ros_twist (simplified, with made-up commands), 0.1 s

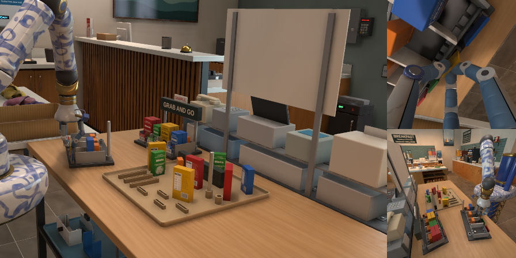R 383 289 57, 2 2 -100, -98 20 -2, 0, tips 0 -10 146, 3 5 144, -7 3 146. Base. Camera -60 -1055 491, 57 78 -25, 81 -58 5

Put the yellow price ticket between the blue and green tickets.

twist: {linear: {x: 0.000, y: 0.000, z: 0.000}, angular: {x: 0.07, y: 0.01, z: 0.04}}
gripper: {position: 0.027}
thumb: {thumb_x: 0.000, thumb_y: 0.000, thumb_z: 0.000}
index: {index_x: 0.000, index_y: 0.000, index_z: 0.000}
middle: {middle_x: 0.000, middle_y: 0.000, middle_z: 0.000}
cmd_vel: {linear: {x: 0.000, y: 0.000}, angular: {z: 0.00}}
